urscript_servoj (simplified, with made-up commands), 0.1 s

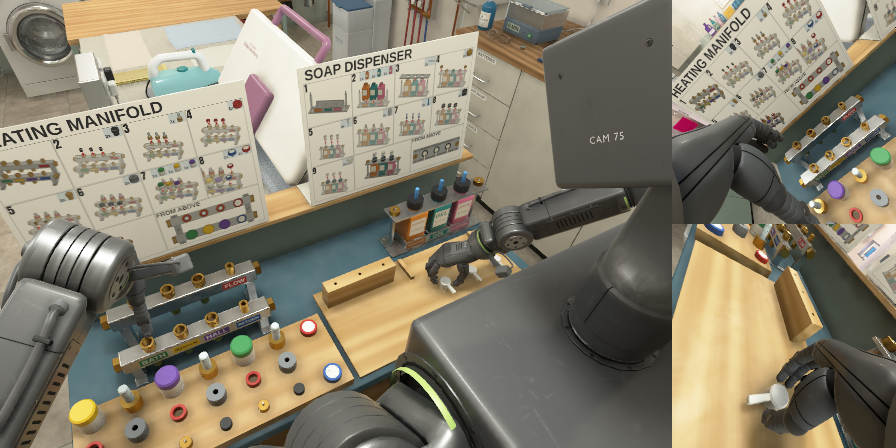R joints 80 67 -123 113 56 -17 13, 415 -231 33, 0 0 -100, 64 76 0, 33, tips 13 16 105, 17 61 105, 4 62 105, -10 62 102, -23 66 92. L joints 137 96 -117 134 77 -79 39, 401 347 332, 0 0 -100, -100 0 0, 81, tips 13 10 103, 18 -89 104, 3 -90 105, -11 -90 102, -24 -88 86. Torso joints 833. Base. Camera -13 275 794, 64 -33 -69, -46 -89 1
right: servoj([1.3909, 1.1715, -2.1418, 1.9681, 0.9814, -0.3019, 0.2355])
right: rq_move(150)
right: set_thumb([0.013, 0.016, 0.105])
right: set_index([0.017, 0.061, 0.105])
right: set_middle([0.004, 0.062, 0.105])
right: set_ring([-0.010, 0.062, 0.102])
right: set_little([-0.023, 0.066, 0.092])
left: servoj([2.3895, 1.6838, -2.0419, 2.3452, 1.3442, -1.3724, 0.6886])
left: rq_move(0)
left: set_thumb([0.013, 0.010, 0.103])
left: set_index([0.018, -0.089, 0.104])
left: set_middle([0.003, -0.090, 0.105])
left: set_ring([-0.011, -0.090, 0.102])
left: set_little([-0.024, -0.088, 0.086])
set_torso([0.833])
set_base([0.000, 0.000, 0.0000])

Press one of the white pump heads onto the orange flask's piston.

right: servoj([1.3815, 1.1709, -2.1363, 1.9663, 0.9694, -0.3017, 0.2441])
right: rq_move(174)
right: set_thumb([0.013, 0.020, 0.105])
right: set_index([0.017, 0.056, 0.105])
right: set_middle([0.004, 0.058, 0.105])
right: set_ring([-0.010, 0.057, 0.102])
right: set_little([-0.023, 0.063, 0.092])
set_base([0.000, 0.000, -0.0002])
